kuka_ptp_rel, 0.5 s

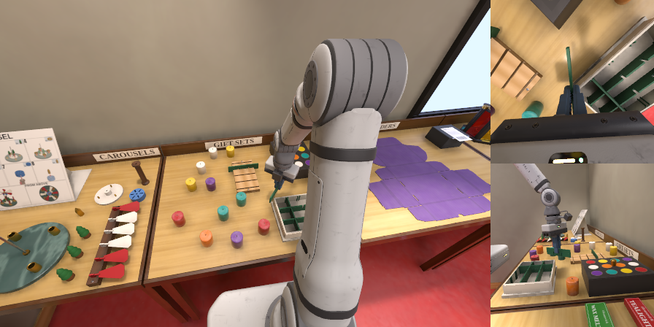R joints 8 21 123 -1 33 32, 492 -60 96, 4 -1 -100, -63 -78 -2, 3. Torso joints 489. Base. Camera 5 138 705, 71 -10 -69, -14 -99 0

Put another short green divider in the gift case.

PTP_REL {A1 14.31, A2 -4.99, A3 10.01, A4 5.10, A5 -6.30, A6 -53.48}
GRIP(0.1)
